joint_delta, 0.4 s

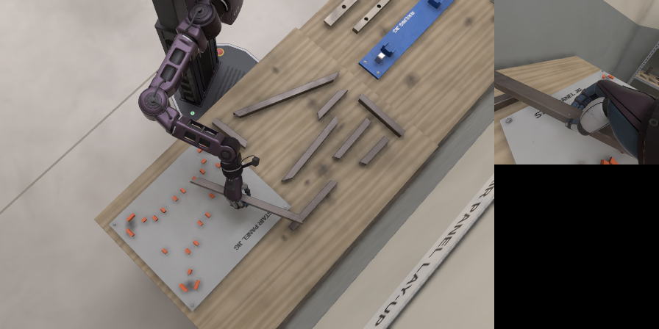R joints 101 102 -109 98 -137 59 -71, 388 -615 941, 47 -1 -88, 3 -100 3, 20, tips 12 24 104, 17 56 105, 4 56 105, -11 56 102, -24 55 92. Torso joints 630. Base. Camera 473 -838 2347, -9 23 -97, 93 36 0

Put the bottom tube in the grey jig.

R505524501566450671667485t501523491i500488496m500494498r500498499l500498500 B500500500
